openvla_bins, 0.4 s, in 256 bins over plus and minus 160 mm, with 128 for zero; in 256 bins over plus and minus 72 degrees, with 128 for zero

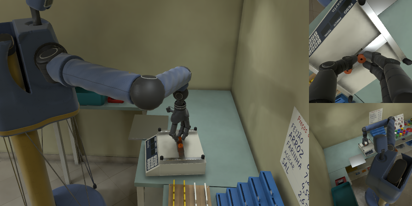R 131 181 1551, 1 87 49, 70 -36 62, 14, tips 0 -19 177, 15 17 179, -15 17 178. Base. Camera 1048, -1 -87 -49

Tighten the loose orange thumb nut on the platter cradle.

128 127 129 129 156 143 1 128 128 128 128 127 127 128 128 128 128 128 128
